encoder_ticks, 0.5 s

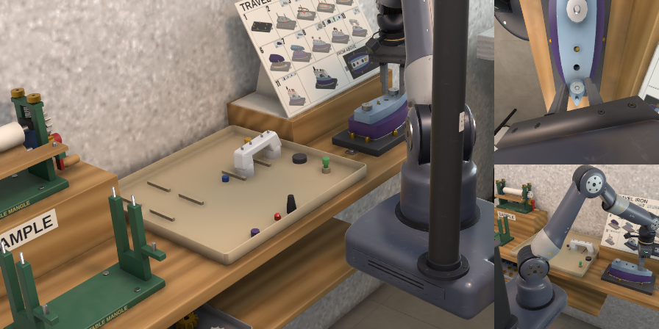R joints 42 40 77 0 63 -152, 429 -335 106, 0 -1 -100, 94 34 -1, 33. Torso joints 512. Base. Camera -758 1189 850, 68 -59 -44, -68 -73 -8
2527,2500,2921,2042,2770,318,33,512,0,0,2048

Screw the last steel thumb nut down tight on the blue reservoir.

2526,2501,2919,2042,2772,321,16,512,0,0,2048
